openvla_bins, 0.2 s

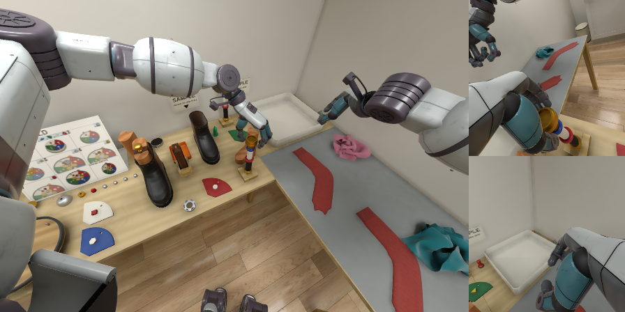R 330 -152 611, -37 28 88, 61 -64 46, 18, tips 24 31 133, 25 85 135, 9 55 93. L 70 -63 671, 0 64 76, -94 -25 22, 56, tips 21 -20 153, 34 -96 155, 9 -95 154. Base. Camera 1503, 0 -62 -78

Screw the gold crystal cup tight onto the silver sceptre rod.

128 128 128 128 128 128 40 128 128 128 128 128 128 128 128 128 128 128 128 127 103 95 120 128 128 128 128 128 128 128 128 128 128 128 128
